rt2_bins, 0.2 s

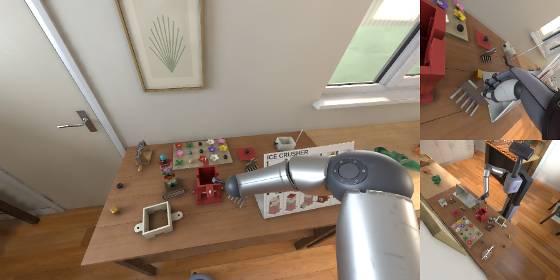R 482 25 103, 0 0 -100, 95 -30 0, 1, tips 13 34 105, 20 47 106, 5 47 106, -8 34 51. Base. Head 22 42. Camera 128 30 695, 69 27 -67, 37 -93 0

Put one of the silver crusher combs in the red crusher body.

0 128 128 129 128 128 128 255 128 128 128 128 128 128 128 128 128 128 128 128 128 128 128 128 128
